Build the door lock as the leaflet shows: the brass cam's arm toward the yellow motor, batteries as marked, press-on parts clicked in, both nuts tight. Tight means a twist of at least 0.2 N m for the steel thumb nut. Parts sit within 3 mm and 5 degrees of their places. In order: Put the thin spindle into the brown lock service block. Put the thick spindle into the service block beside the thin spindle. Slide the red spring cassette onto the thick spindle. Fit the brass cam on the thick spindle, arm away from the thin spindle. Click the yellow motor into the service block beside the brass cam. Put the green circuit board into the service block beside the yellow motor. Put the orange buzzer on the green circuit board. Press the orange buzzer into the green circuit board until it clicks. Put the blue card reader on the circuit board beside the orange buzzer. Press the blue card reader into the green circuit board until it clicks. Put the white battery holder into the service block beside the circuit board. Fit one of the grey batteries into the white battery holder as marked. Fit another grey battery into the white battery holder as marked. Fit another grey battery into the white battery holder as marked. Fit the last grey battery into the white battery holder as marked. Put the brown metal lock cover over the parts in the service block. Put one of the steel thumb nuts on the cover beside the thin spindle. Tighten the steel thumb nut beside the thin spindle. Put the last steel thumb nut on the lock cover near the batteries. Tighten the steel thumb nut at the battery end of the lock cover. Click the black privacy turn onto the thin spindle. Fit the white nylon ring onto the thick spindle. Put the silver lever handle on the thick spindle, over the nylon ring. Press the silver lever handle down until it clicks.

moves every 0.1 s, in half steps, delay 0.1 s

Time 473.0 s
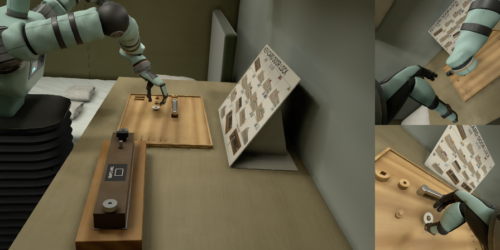C525 R479618546500600500588500453039t513514605i520565606m505565605e452539492 L440562575500600500401500488080t513510603i518411604m503410605e398515644

R497518499
R497514499
R499508498
R499502496
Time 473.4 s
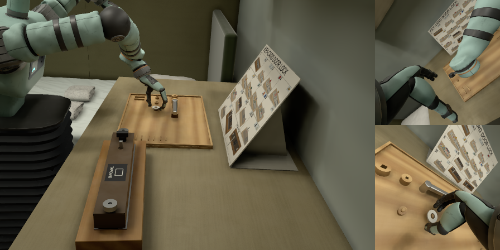C525 R479622546500600500588500453039t513514605i520565606m505565605e453541492 L440562575500600500401500488080t513510603i518411604m503410605e398515644

R497498497501500497500
hold
R499498498500500500500
R499498498
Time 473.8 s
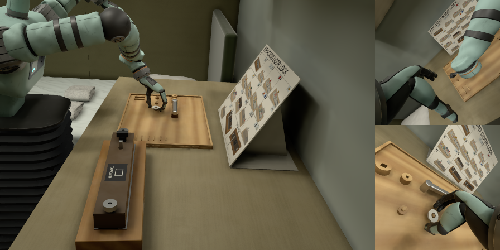C525 R479622546501600500588500453039t513514605i520565606m505565605e453541492 L440562575500600500401500488080t513510603i518411604m503410605e398515644

hold
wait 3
R499496496
hold
hold
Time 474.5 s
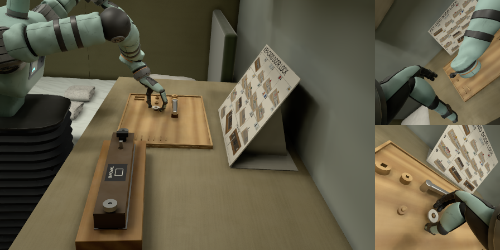C525 R479622546500600500588500453039t513514605i520565606m505565605e453541492 L440562575500600500401500488080t513510603i518411604m503410605e398515644

hold
Rt500506500i500494500m500495500
hold
Rt500506500i500494500m500495500
Rt500505500i500494500m500495500
